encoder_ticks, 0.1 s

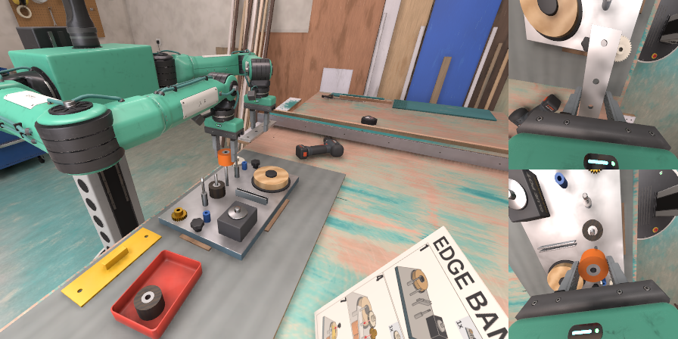R joints 91 9 -89 101 91 -92 2, 481 77 958, 0 0 -100, -100 1 0, 51. L joints 87 67 -82 123 -88 95 -35, 473 320 967, 0 0 -100, -100 0 0, 43. Torso joints 593. Base. Camera 891 -487 1317, -41 75 -51, 88 48 -1
3080,2154,1041,3196,3082,1006,2071,51,3038,2811,1110,3443,1042,3127,1655,43,593,0,0,2048

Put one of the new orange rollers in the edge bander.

3073,2147,1037,3203,3076,1011,2084,41,3040,2810,1111,3443,1043,3128,1656,33,593,0,0,2048
